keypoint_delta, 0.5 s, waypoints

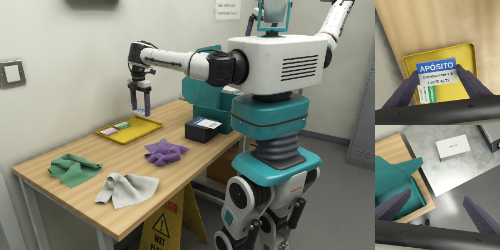R 369 137 1470, -12 94 32, 94 0 35, 128. L -241 461 1293, -1 100 1, 75 1 -66, 89. Base. Camera 536, 0 38 92, 100 1 0

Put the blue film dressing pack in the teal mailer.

R500499500 L557448380523499555481500442
